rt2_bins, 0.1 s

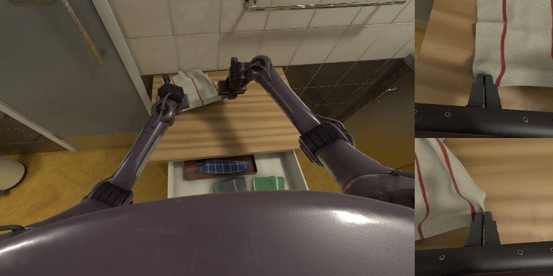R 658 -157 179, 41 5 -91, 1 -100 -5, 2. L 611 80 166, 42 7 -91, 15 -99 0, 2. Base. Camera 121 -8 784, 47 -5 -88, -11 -99 0

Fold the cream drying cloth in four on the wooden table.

0 125 129 134 127 126 128 246 127 129 135 128 127 126 248 128 128 128
